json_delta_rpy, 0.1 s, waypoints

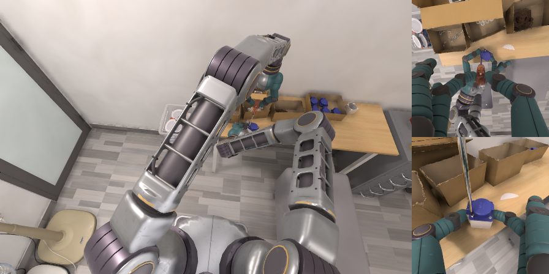R 803 -197 35, 72 -48 -50, -54 -84 3, 57, tips 0 -45 223, 37 134 229, 0 40 225, -37 125 232. L 806 -175 294, 3 2 -100, -12 -99 -2, 19, tips 0 26 231, 37 -124 233, 0 -21 233, -37 -124 232. Camera 46 6 1167, 51 6 -86, 12 -99 0

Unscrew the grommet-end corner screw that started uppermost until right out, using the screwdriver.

{"right": {"position": {"x": 0.2, "y": -0.2, "z": -0.3}, "rotation": {"roll": 0.2, "pitch": -0.1, "yaw": -0.2}, "grip": 0.21, "thumb": {"thumb_x": 0.0, "thumb_y": 15.4, "thumb_z": -4.7}, "index": {"index_x": 0.0, "index_y": 8.0, "index_z": -5.6}, "middle": {"middle_x": 0.0, "middle_y": -23.6, "middle_z": -8.5}, "ring": {"ring_x": 0.0, "ring_y": -0.3, "ring_z": 0.1}}, "left": {"position": {"x": -0.2, "y": -0.7, "z": -1.1}, "rotation": {"roll": -0.3, "pitch": 0.3, "yaw": -48.8}, "grip": 0.02, "thumb": {"thumb_x": 0.0, "thumb_y": -17.8, "thumb_z": -6.6}, "middle": {"middle_x": 0.0, "middle_y": 26.8, "middle_z": -11.0}, "ring": {"ring_x": 0.0, "ring_y": 0.1, "ring_z": 0.0}}}
